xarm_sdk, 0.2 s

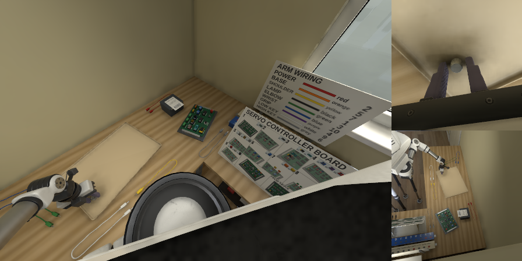R 451 414 22, 0 1 -100, 36 -93 0, 30. Base. Head -15 55. Camera 240 -19 689, 56 -15 -82, -26 -97 0
arm.set_servo_cartesian([451.1, 413.7, 22.2, -179.7, -0.2, 21.0])
arm.set_gripper_position(230)
base.move(0.0, 0.0, 0.0)
head.move(-15.0, 54.9)

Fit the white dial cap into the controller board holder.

arm.set_gripper_position(0)
